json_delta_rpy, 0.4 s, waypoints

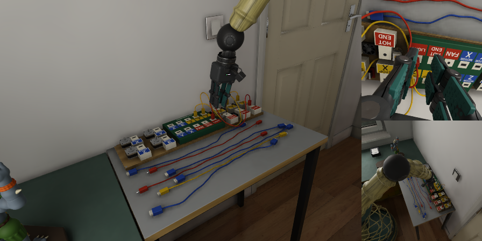R 750 -128 850, 20 8 -98, 19 97 12, 23. Base. Camera 182 390 1174, 76 -46 -46, -56 -82 -11

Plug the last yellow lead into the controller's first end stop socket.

{"arm": {"position": {"x": -34.3, "y": 7.3, "z": 56.1}, "rotation": {"roll": 12.7, "pitch": 7.3, "yaw": -9.1}}}
